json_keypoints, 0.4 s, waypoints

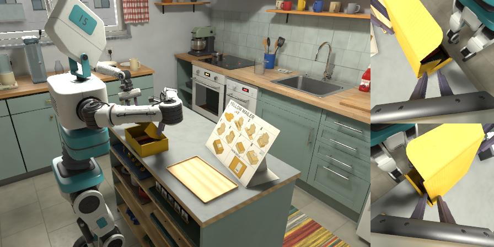R 415 -87 125, -4 38 -92, 75 63 22, 32. L 382 161 122, 5 -37 -93, -88 42 -22, 30. Base. Camera -203 -1300 808, 49 76 -43, 84 -54 0
{"right": {"points": [420.1, -132.6, 236.1, 395.2, -103.7, 119.3, 434.5, -70.8, 130.9]}, "left": {"points": [375.4, 205.3, 233.0, 359.6, 171.6, 116.2, 404.0, 150.7, 127.1]}, "base": [0.0, 0.0, 0.000]}

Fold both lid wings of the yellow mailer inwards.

{"right": {"points": [430.8, -139.9, 304.3, 396.2, -121.6, 184.7, 462.6, -87.6, 194.4]}, "left": {"points": [435.1, 220.9, 259.4, 420.7, 182.9, 145.5, 449.1, 176.1, 147.9]}, "base": [-0.1, 0.0, 0.000]}
